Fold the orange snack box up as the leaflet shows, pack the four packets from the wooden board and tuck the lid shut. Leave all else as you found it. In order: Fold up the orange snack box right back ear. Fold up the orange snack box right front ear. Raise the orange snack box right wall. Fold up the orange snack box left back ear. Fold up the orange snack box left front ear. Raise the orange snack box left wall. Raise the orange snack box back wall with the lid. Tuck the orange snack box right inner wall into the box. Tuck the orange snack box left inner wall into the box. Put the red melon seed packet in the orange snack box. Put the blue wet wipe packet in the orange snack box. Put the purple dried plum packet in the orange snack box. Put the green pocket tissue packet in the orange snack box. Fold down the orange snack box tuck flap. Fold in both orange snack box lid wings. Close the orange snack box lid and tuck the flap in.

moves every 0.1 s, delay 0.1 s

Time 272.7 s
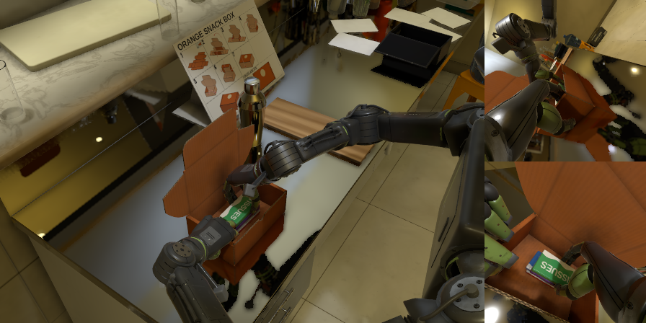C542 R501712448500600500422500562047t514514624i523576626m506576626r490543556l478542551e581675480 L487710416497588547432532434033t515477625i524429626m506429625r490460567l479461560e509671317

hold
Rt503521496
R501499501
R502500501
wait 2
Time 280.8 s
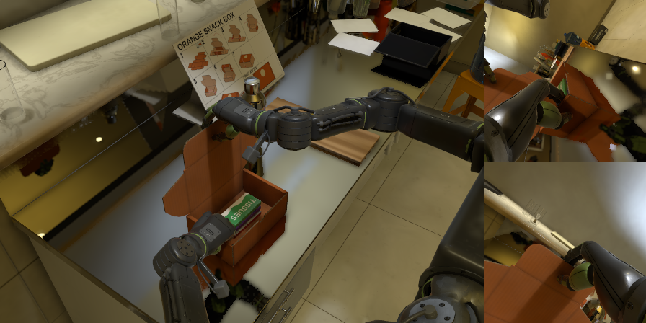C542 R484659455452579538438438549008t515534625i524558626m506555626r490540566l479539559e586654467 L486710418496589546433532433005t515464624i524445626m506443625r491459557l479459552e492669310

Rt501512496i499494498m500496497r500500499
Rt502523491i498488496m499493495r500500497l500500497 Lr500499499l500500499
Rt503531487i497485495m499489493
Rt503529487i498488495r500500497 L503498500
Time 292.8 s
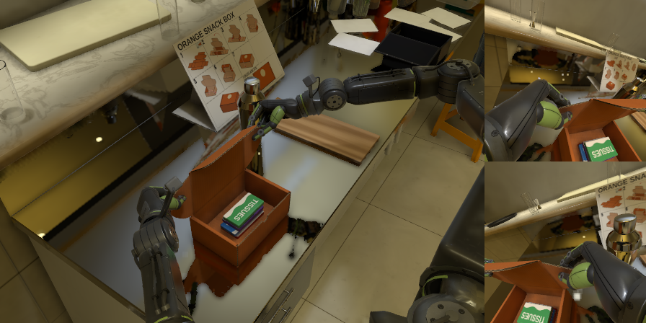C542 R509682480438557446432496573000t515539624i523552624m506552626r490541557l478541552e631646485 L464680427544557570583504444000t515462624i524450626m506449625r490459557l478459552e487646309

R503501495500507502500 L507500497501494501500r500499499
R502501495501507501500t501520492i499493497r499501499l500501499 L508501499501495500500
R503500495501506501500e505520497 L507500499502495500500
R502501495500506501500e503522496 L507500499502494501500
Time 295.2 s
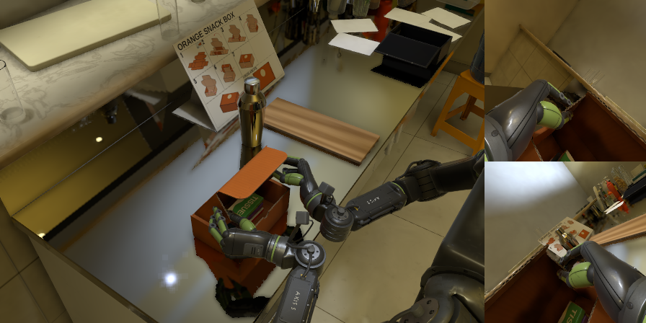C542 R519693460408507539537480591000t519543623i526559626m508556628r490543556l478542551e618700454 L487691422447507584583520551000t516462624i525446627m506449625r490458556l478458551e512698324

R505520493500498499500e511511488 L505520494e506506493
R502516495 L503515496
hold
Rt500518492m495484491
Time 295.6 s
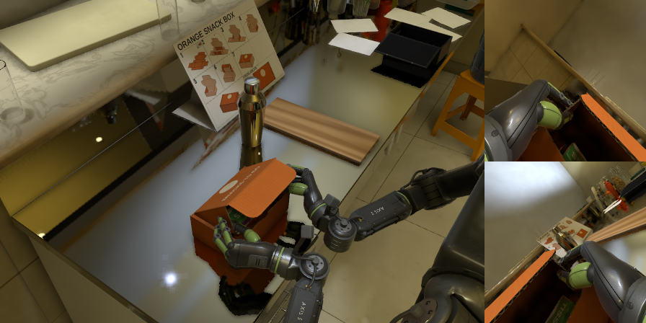C542 R521698458408504539537480590000t519542623i525558626m510555627r490543556l478542551e621704451 L489696420447504585583520551000t516462624i526446627m506449625r490458556l478458551e515701321

R498505497
Rm498486493 Lt502480492i495515494r500499500
Rt499519492m504491496
hold
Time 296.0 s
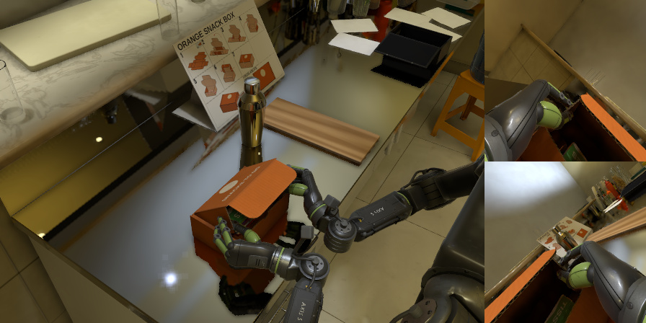C542 R521698458408505539537480591000t521542624i525558626m503552626r490543556l478542551e622704450 L489696420447504585583520551000t516463624i526446627m506449625r490457556l478458551e515701321

Rt498517493i496488496 L500504499
R500501501499498498500t498508497i498495498m499495497
R502498506499497499500t499500500i500501500m497499499
R503498506500497499500t499497500i501504500m497502499
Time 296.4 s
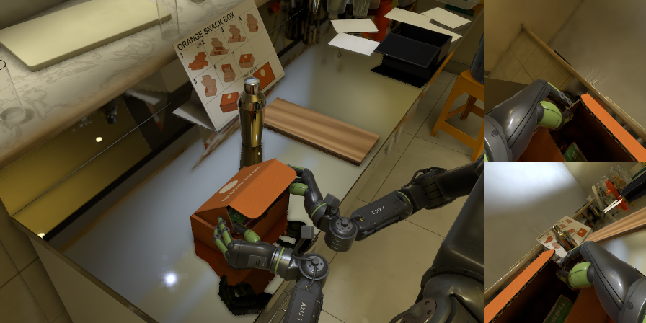C542 R521698459408506538536480591000t521541624i524557626m505553626r490543556l478542551e622703451 L489696420447504585583520551000t517463624i526446627m506449625r490457556l478458551e515701321

Rt500496500i501506500m498504500
Rt498488500i500511500m499514500r500499502l500499501 L500504499498500499500
Rt495486500i499507500m501513500r500498506l501497503
Rt495491500m502509500r500499505l501498506
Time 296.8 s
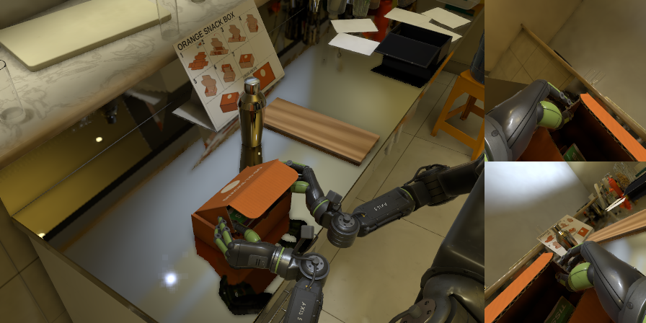C542 R522698460407507536534479592015t520533624i525566626m503561626r490542557l478542551e624702453 L489696420447504585583521551000t517463624i525447627m506450625r490457556l478458551e515701321

Rm503503500r500499503l501499504
R508497497i500499500r500500502l500500502
R519495493t499499501i500501500m501502500r500500502l500500502
R524493493501498498500t499488501i500512500m501513500r500500502
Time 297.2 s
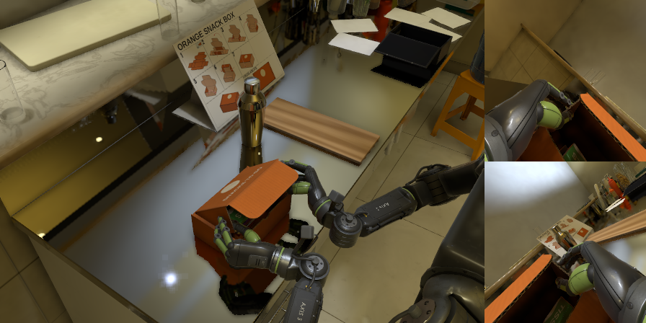C542 R524698459407507536534479592025t516527624i524567626m506567625r490541562l478540556e625702453 L489696420447504585584520551000t517463624i525447627m506450625r490457556l478458551e515701321

R524491495503496496500t500488500r500500502
R518490500506494493500r500500502l500500502e520486518
R510490505508492489500r500500502e517480523
R505489509508491487500t500499500e517476523
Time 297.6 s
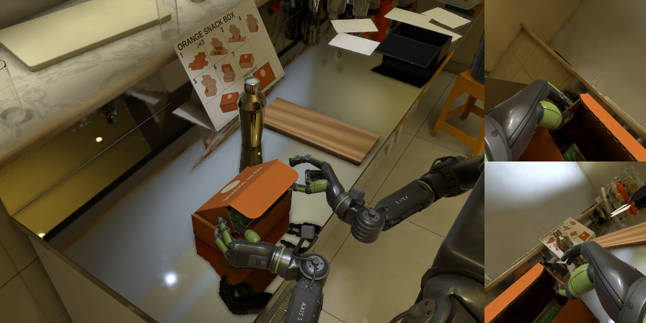C542 R533694458405515528523469592049t515515624i524579626m506580626r490541565l478540559e636697460 L490696420447504585583521551000t517463624i525447627m506450625r490457556l478458551e515701321

R504488509508490487500r500499501e517474522
R504488508509490488500l501499501
R504489507509490487500
R504489508509491487500
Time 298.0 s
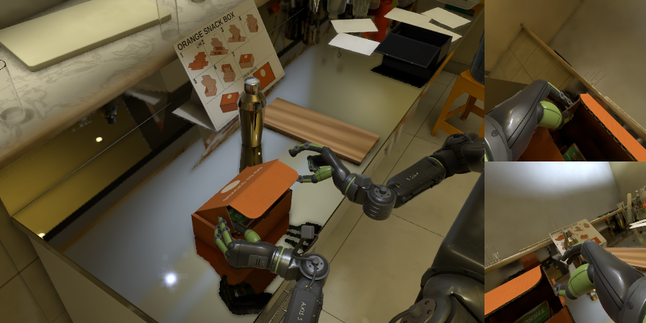C542 R535691461406529519504456590050t515514625i524579626m506580626r490540566l478539560e642689467 L490696420447504585583521551000t517463624i525447627m506450625r490457556l478458551e515701321

R504488508508491487500
R503488508508490487500
R503488508509490487500
R503488507508490487500
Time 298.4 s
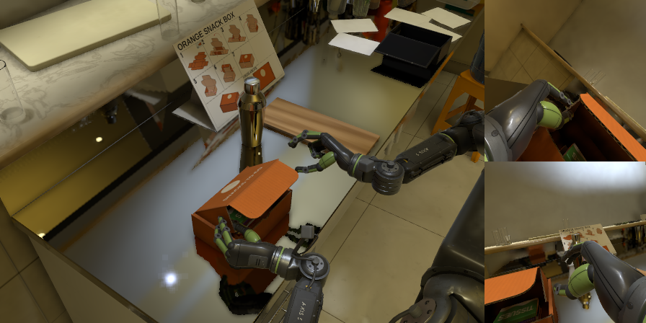C542 R536687465412546510482447582050t515515625i524579626m506580626r490540566l479539560e649676474 L490696420447504585583521551000t517463624i525447627m506450625r490457556l478458551e515701321

R502488506508490487500 Lt502479491m499509495
R499487504507491486500
R496486500505492485500e497475509
R491485496502493484500e487476510
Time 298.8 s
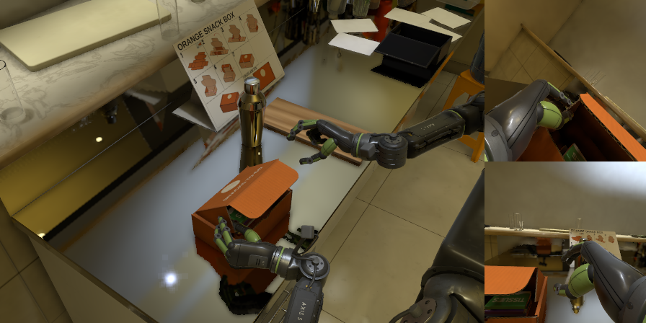C542 R536682467423563504459445572050t515515625i524579626m506580626r490540566l479539560e654664478 L490696420447504585583521551000t517462624i525447627m506450625r490457556l478458551e515701321

R487484492500493483500
R484484490500494482500
R484484489500495482500
R483484488499495482500
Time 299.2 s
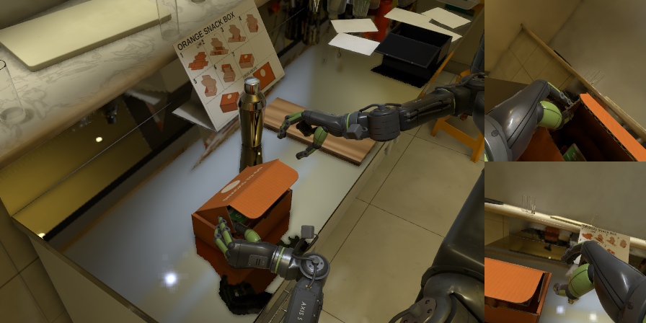C542 R531676464441581498439457567050t515515625i524579626m506580626r490540566l479539560e645655483 L490696420447504585583521551000t517462624i525447627m506450625r490457556l478458551e515701321

R483485487499495482500
R480488481500495483500
R475492471501497483500e443481496
R472498462503499485500e434483488
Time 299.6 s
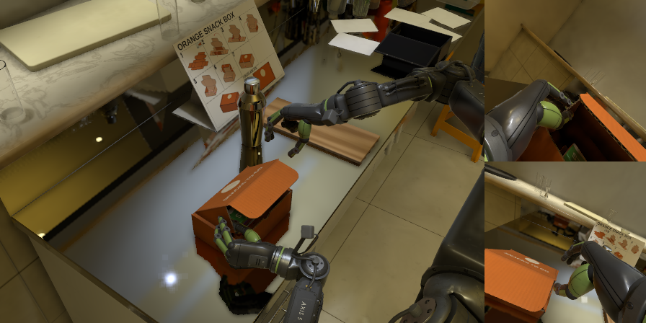C542 R523671457465593494426476562050t515515625i524579626m506580626r490540566l479539560e627647484 L490696420447504585583521551000t517462624i525447627m506450625r490457556l478458551e515701321

R472502457505501487500e435487482
R472506455505501489500e435489474
R472507455505501490500
R476509459505502491500
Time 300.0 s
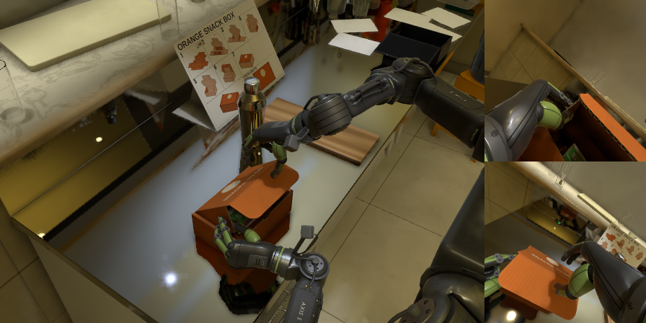C542 R511674439484599500422487562050t515515625i524579626m506580626r490540566l479539560e598640477 L490697420447505585584521551000t518462624i525447627m506450625r490457556l478458551e515701321

R479509466504502494500 Lt501481493i495513495m500507496
R486514479502501496500 L501500500t500491497i498506498m500503498
R494515493 L503498501498498499500t500501500i501499500m500499500
R500511501 L503497501t500502500i501496500m500497500
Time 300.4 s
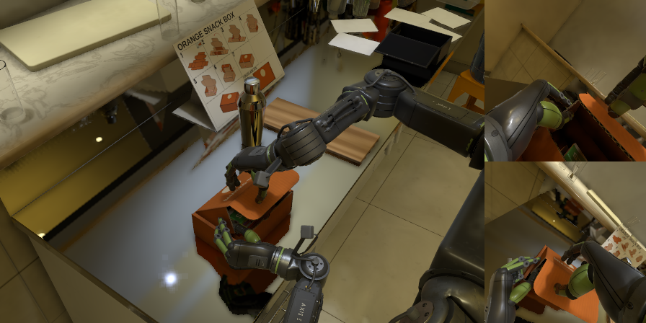C542 R503679427493600505423491563050t515515625i524579626m506580626r490540566l479539560e580640464 L489697420447506584583520551000t518463624i524447627m506450625r490457556l478458551e515702322

Lt500504500i500495500m500495500
R501500500 Lt499513500i501482500m500485500r500501502l500501502
Lt498511500i499486499r500500504l500501503
Lt498505500i499492499m500490501r500501504l501503504
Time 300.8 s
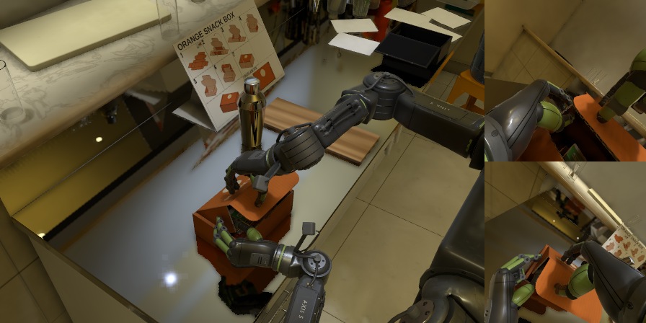C542 R503681427493600505423491563050t515514625i524579626m506580626r490540566l479539560e580642464 L490696421446507584583521552019t517471624i526436627m506440625r490457557l478459552e516702322

Li498500499r500503505l501501505
L505498493t499498500r500503504l500500503
L511495484t499501500i499500500m500498500r500501504l500500503
L513494478499502500500t499513500i500488500m500486500r500499503
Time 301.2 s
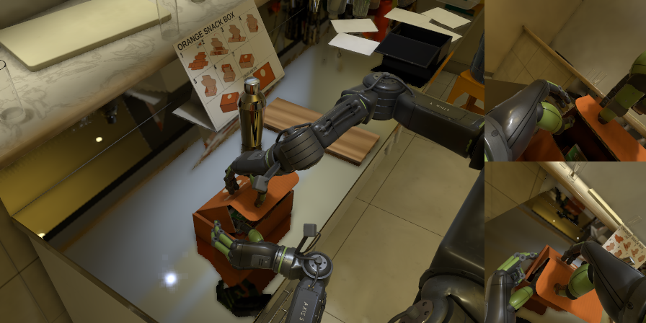C542 R503681427493600505423491563050t515514625i524579626m506580626r490540566l479539560e580642464 L491696418446507584583520552026t516473624i524432626m506434625r490460563l478460557e516702321

L510495477498505501500t500519500i500482500m500481500r500500502l500500502
L502498483496510501500t500516500r500500502
L494499489495514501500
R501499500 L490500492494516501500i500498500
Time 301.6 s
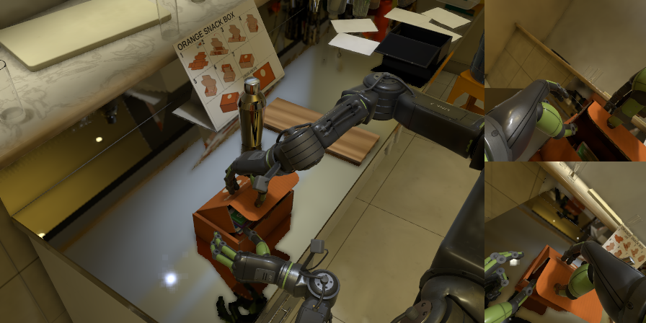C542 R503681427493600505423491563050t515514625i524579626m506580626r490540566l479539560e580642464 L494695410455511589588523541060t515491624i524415626m506416626r490460566l478461559e514700310

L489501493493516501500
L489500494493516502500e492473467
L490500494493517502500e497476468
L491501493493517501500e497477471
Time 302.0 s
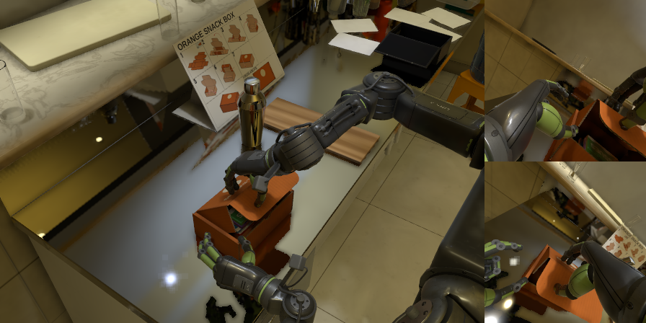C542 R502681427493600505423491563050t515514625i524579626m506580626r490540566l479539560e580641464 L489696408478520595594529516063t515492624i524414626m506415625r490460566l478460559e508689295

L491501494493516501500e497479475
L494500496495511501500e498485484
L498499498
L501499500500501500500
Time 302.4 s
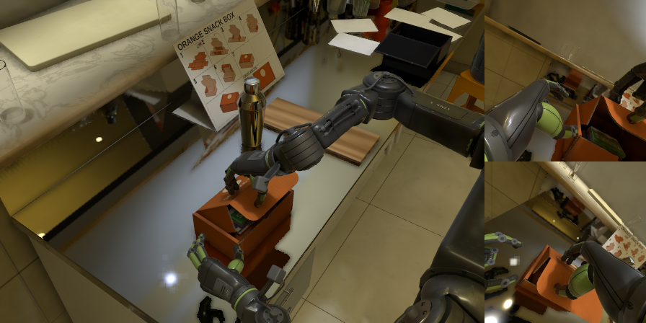C542 R503681427493600505423491563050t515515625i524579626m506580626r490540566l479539560e580641464 L486697405496528596595530495063t515492624i524414626m506415625r490460566l478460559e507680285

Rt500499500
L501499500
hold
L499499499499502500500
L496499498496508501500e499491491
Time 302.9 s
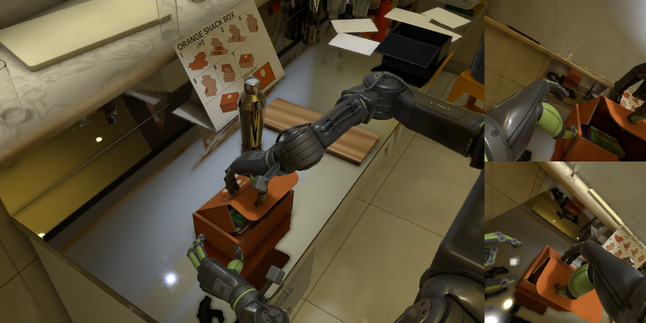C542 R503681427493600505423491563050t515514624i524579626m506580626r490540566l479539560e580641464 L486697406497528596595530495063t515492624i524414626m506415625r490460566l478460559e506680285

L492499496494514501500e500486487
L490501494493516501500e500485487
L490500494493516501500e499488491
L491500495493516501500e498491495
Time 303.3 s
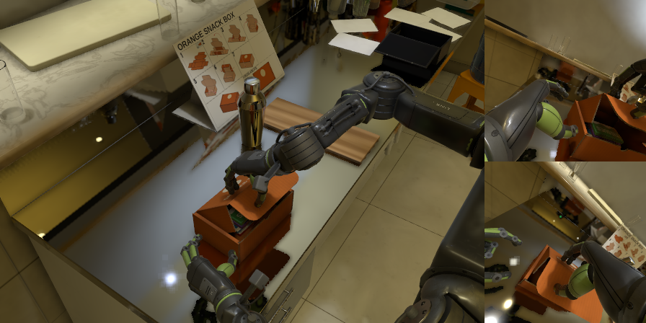C542 R503681427493600505423491563051t515514624i524579626m506580626r490540566l479539560e580641464 L483698404516537592591530472063t515492624i524414626m506415625r490460566l478460559e506673279

L490500496493517502500
L490500496493517502500
Rt500501500 L490500495493516501500
L491500495493516501500e489488508
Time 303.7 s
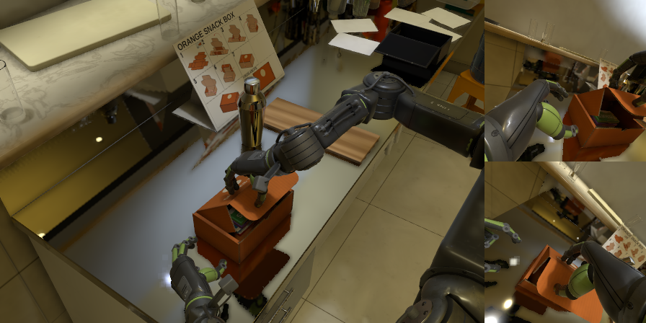C542 R503681427493600505423491563051t515514624i524579626m506580626r490540566l479539560e580641464 L479699402534545582582528450063t515492624i524414626m506415625r490460566l478460559e504671279

L490502498493516501500e486489514
L485505506494516501500e485498525
L482511516495513501500
L480516529496508501500
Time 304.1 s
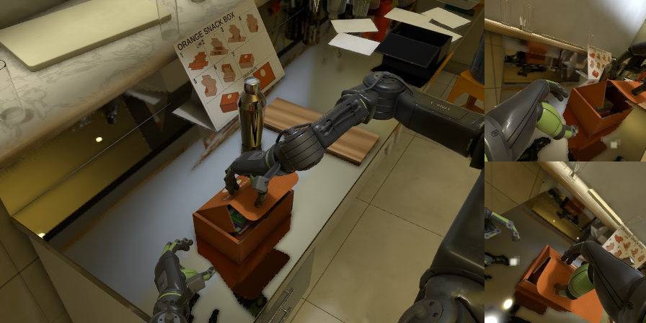C542 R503681427493600505423491563050t515514625i524579626m506580626r490540566l479539560e580641464 L474700401552554567567523429063t515492624i524414626m506415625r490460566l478460559e499668286

L481519538
L483520541
L488518539
L502512533
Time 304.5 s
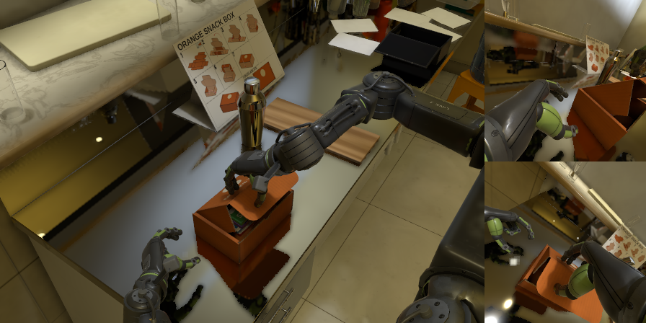C542 R503681427493600505423491563050t515514625i524579626m506580626r490540566l479539560e580641464 L465709416557556560561521424063t515492624i524414626m506415625r490460566l478460559e495674308

Rt499501500 L511506524
L509503511
hold
hold
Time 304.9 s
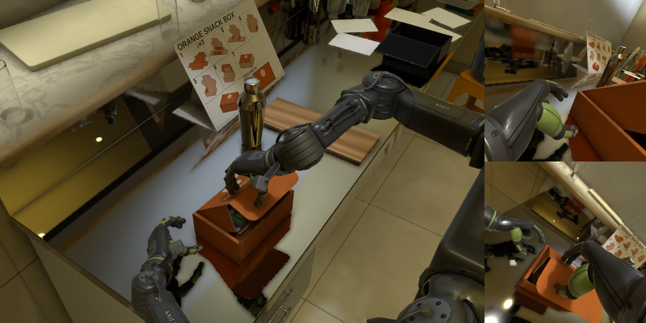C542 R503681427493600505423491563050t515515625i524579626m506580626r490540566l479539560e580641464 L467713427556556561562521424063t515492624i524414626m506415625r490460566l478460559e495677317

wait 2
Rt500499500
R502499501
Rt500499499
R502499501
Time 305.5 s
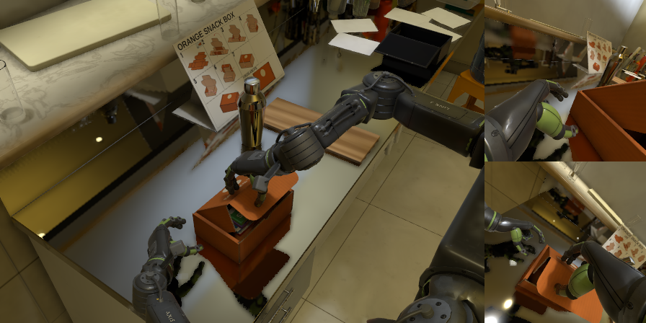C542 R503681427493600505423491563050t514515624i524579626m506580626r490540566l479539560e580641464 L467713426556556561562521424063t515492624i524414626m506415625r490460566l478460559e495677317

hold
Rt501500500
hold
L505498503500501500500
L510499508
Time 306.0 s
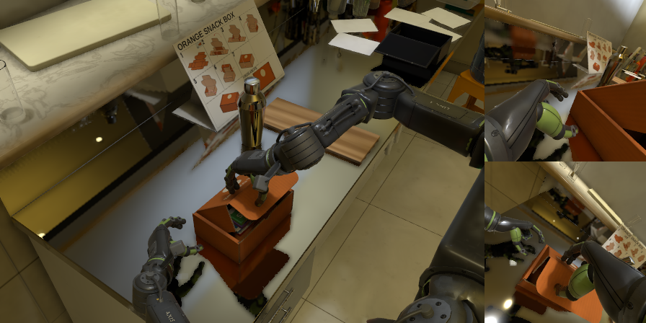C542 R503681427493600505423491563051t515514624i524579626m506580626r490540566l479539560e580641464 L467713427556556561562521424063t515492624i524414626m506415625r490460566l478460559e495677317

L514499510500502500500
Rt501500501 L515499509
R501504502503501503500 L513499506
R502510504506502507500 L511499502
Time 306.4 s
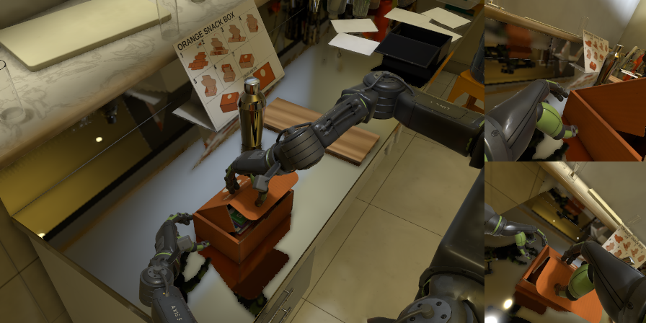C542 R503681428493600505423491563051t515514624i524579626m506580626r490540566l479539560e580641464 L472713430558556560560520423063t515492624i524414626m506415625r490460566l478460559e495677319

R501513504509502510500 L508499499
R500513504510501512500t499501500
R498513504509500511500 L503499500
R497514505507500508500 Li500503500
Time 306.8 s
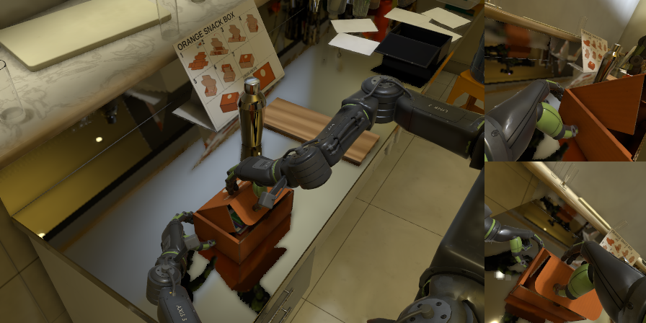C542 R502686429480596517426473562051t516513625i524579626m506580626r490540566l479539560e581645464 L474713430557556560560521423064t515492624i523412626m506415625r490460566l478460559e495677317

R494515507502500503500t498502500
R492514509498500498500e500505499 Li501504500
R494509507498500497500t499503500
Rr500500501 Li501505500
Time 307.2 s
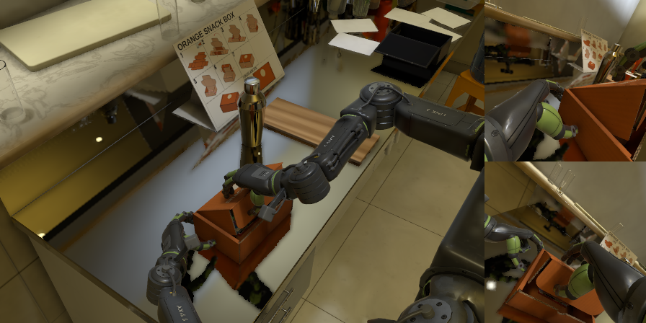C542 R499692432476595520428468561053t514512625i524579626m506580626r490540565l479539560e581648464 L474713430557556560560521423064t515492624i523412625m506415625r490460566l478460559e495677317

R500501502t501505500
Li500505500
Rt501506500 Li500506500
R501500501
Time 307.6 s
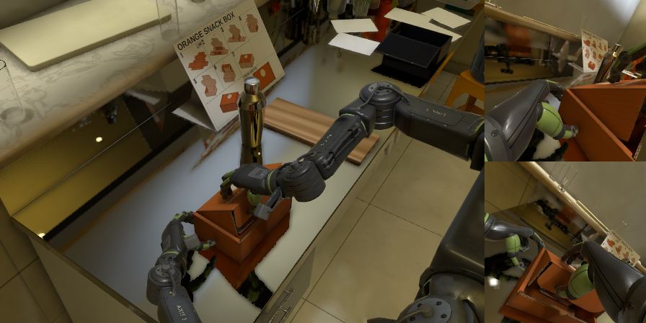C542 R498693432477595520427469561053t514512625i524579626m506580626r490540566l479539560e581648464 L474713430557556560560520423064t515492624i524413625m506415625r490460566l478460559e495677317

R502504501502500503500t502506500
R504509501505499506500t502506499 Li501507500
R506512500508499509500t502506499
R507512498509500511500
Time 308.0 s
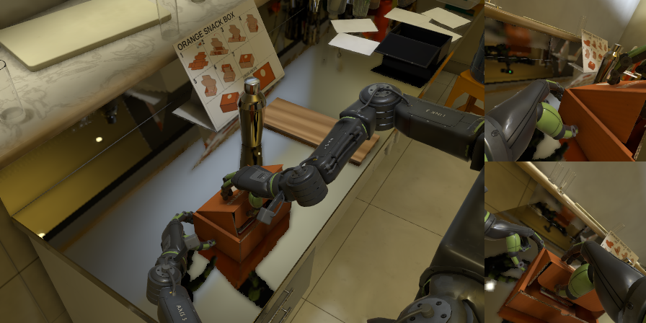C542 R499694432473593523428464560051t515514625i524579626m506580626r490540566l479539560e581650464 L474713430557556560560520423064t515492624i524413625m506415625r490460566l478460559e495677317

R507511497510500512500r500501500e498511496
R508511496510500513500e496510494 Li500506500
R506507496507500509500e497509495
R503503498503500504500
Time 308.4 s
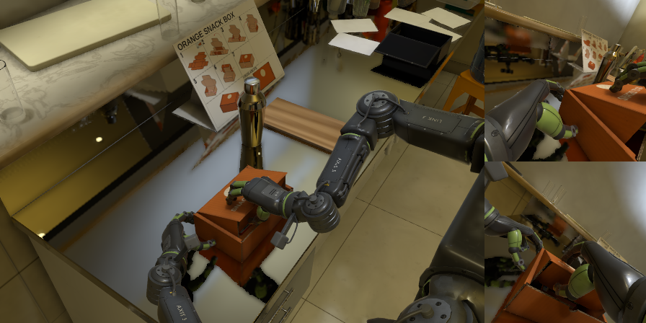C542 R501699431457583535436445553050t515515624i524579626m506580626r490541566l479539560e581654463 L474713430557556560560520423063t515492624i524415625m506415625r490460566l478460559e495677317

Rr500499500
Li499503500
hold
R501498500496500496500r500499500
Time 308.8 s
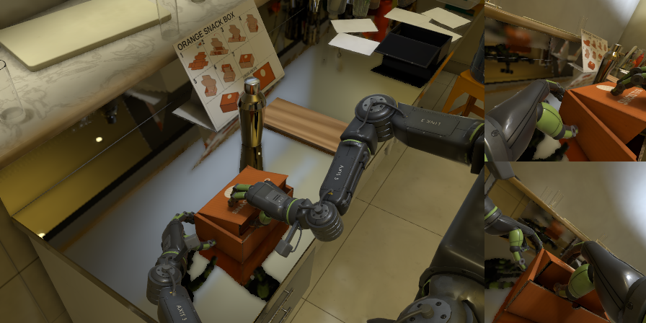C542 R502700430455581537437441551050t515515624i524579626m506580626r490541566l479539560e580656462 L474713430557556560560520423062t515492624i524416625m506415625r490460566l478460559e495677317

R502497500491500490500t501504501 Li500502500
R502495500489500487500r500499499
R502495500488500486500r500499499e502490504
R503497499488500486500m500498500e501490503
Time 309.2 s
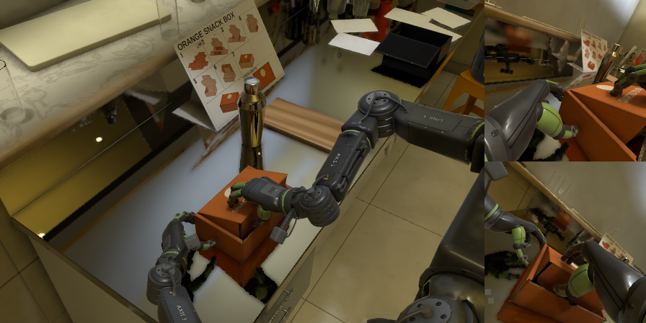C542 R502699430468591526429459558053t515514625i524581626m506582626r490540566l479539560e582654464 L475713430557556560560521423062t515492624i523416625m506415625r490460566l478460559e495677317

R503499499488500486500i499499499m500499499 Li500501500
R503501498488499485500t500506499i499497499m500496499r500501500l500500499
R504503498488499485500t500509498i499495499m500494499r500501498l500500498
R505506497490500488500r500500497l500500497 Li501500500
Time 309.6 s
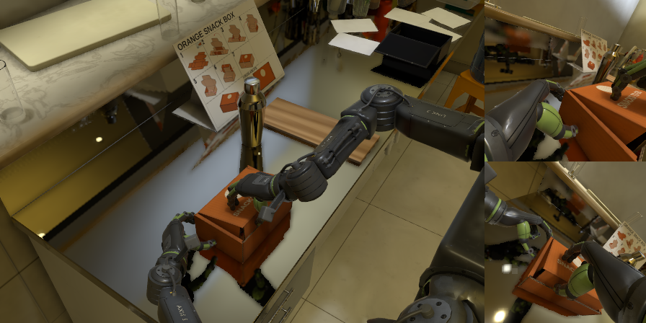C542 R504699429492599507423489563052t515516625i524581625m507584625r490540565l479539559e582650465 L475713430558556560560520423062t515492624i523416625m506415625r490460566l478460559e495677317

R506510496493500492500t500508499m500493500r500500497
R505511497496500495500t500508499i500496500m500493499r500500497l501501497
R504509499t500494501i500501501m500499501r500500499l501500499
R503507500r500500502l500500502 Li500499500
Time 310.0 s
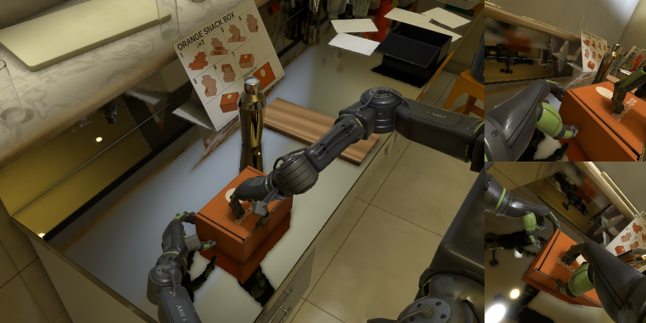C542 R505703427500600500422500563038t516524623i523577625m506577624r490540562l479539556e582652465 L475713430558556560560520423062t515492624i524416625m506415625r490460566l478460559e495677317

R502505500i500502501m500502501r500500502l500500504
R502506500r500500502l500500503
Ri501503500r500500502 Li499500500
Rt500499500m500502500
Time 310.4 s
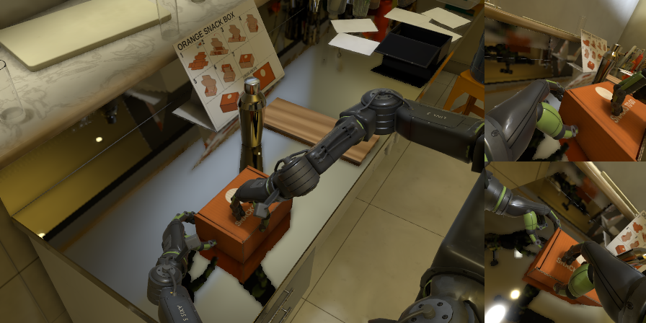C542 R506703427499600500422499563048t515515625i523578626m506578625r490540565l479539559e582653465 L475713430557556560560521423063t515492624i524415625m506415625r490460566l478460559e495677317

hold
R502505501
R503491500i501504501m500502501e499492501 L494497496
R506472500500500499500e500483503 L484494490
R513459505501500503500i500501500e508479510 L479489485
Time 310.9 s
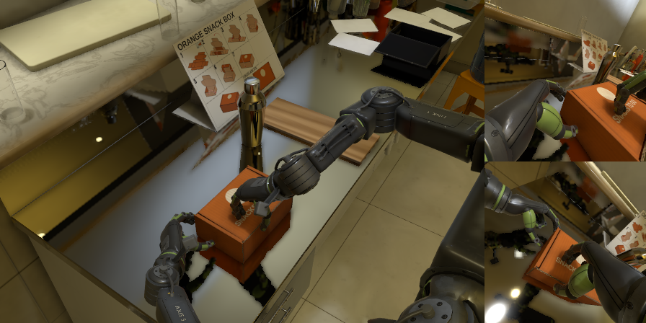C542 R506701427499600500422500563051t515515625i524581626m506580625r490540566l479539560e582651465 L472713429558556560560520423063t515492624i523415625m506415625r490460566l478460559e495677317

R523461511502499506500i500498500m500499500e520483518 L481485483
R531469518504499509500e529488522 L486478479
R535475524504500511500i500498500e538491525 L489470476
R537480525504500512500e544494525 L491468473
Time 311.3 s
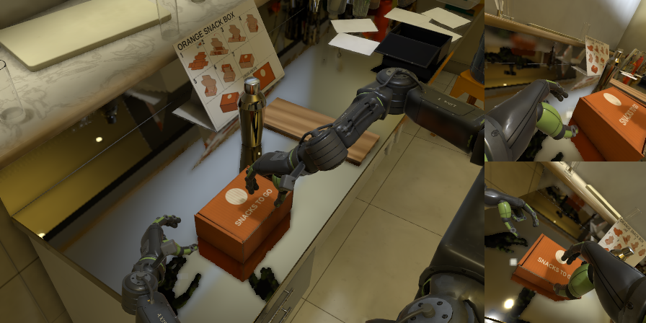C542 R518684435486599505423486562050t515514625i524580626m506580626r490540566l479539560e595643475 L464704419557556560560521423063t515492624i523415625m506415625r490460566l478460559e493671311

R536480524505499512500 L492466473500499500500
R525486516503499508500 L492466473
R510493507501500503500 L492466473500499500500
L494477481
